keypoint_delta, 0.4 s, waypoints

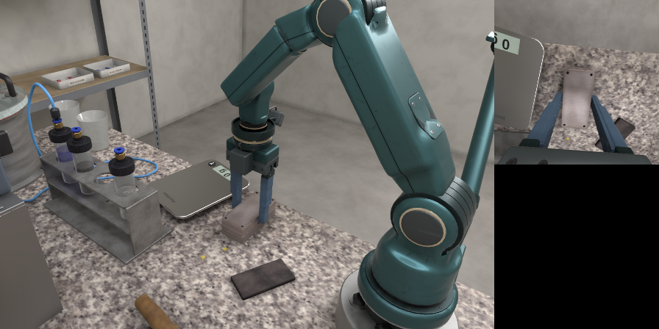R 17 417 526, 0 100 0, 81 0 -59, 49. Camera 449, 1 52 85, 100 -3 0

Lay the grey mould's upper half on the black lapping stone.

R500487499510500494490500506
